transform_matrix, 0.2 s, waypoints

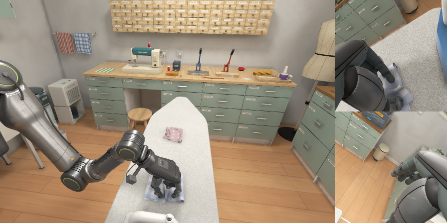R 709 44 1567, 0 0 -100, 100 0 0, 114, tips 18 -13 147, 25 124 148, 5 125 149, -15 125 145, -33 123 122. L 635 230 900, 0 0 -100, -99 -15 0, 17, tips 18 -31 148, 18 -80 150, 7 -52 89, -12 -48 78, -25 -47 71. Camera 686 -169 1469, -11 87 -48, 99 14 1
right matrix: -0.001 1.000 -0.002 0.709 1.000 0.001 -0.002 0.044 -0.002 -0.002 -1.000 1.567; gripper: 0.114; thumb: 0.018 -0.013 0.147; index: 0.025 0.124 0.148; middle: 0.005 0.125 0.149; ring: -0.015 0.125 0.145; little: -0.033 0.123 0.122
left matrix: 0.147 -0.989 0.003 0.635 -0.989 -0.147 0.004 0.230 -0.003 -0.004 -1.000 0.900; gripper: 0.017; thumb: 0.018 -0.031 0.148; index: 0.018 -0.080 0.150; middle: 0.007 -0.052 0.089; ring: -0.012 -0.048 0.078; little: -0.025 -0.047 0.071

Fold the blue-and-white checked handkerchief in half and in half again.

right matrix: 0.000 1.000 -0.003 0.709 1.000 0.000 -0.003 0.044 -0.003 -0.003 -1.000 1.567
left matrix: 0.147 -0.989 0.003 0.635 -0.989 -0.147 0.003 0.229 -0.003 -0.004 -1.000 0.899; gripper: 0.008; thumb: 0.018 -0.037 0.148; index: 0.018 -0.074 0.150; middle: 0.008 -0.052 0.089
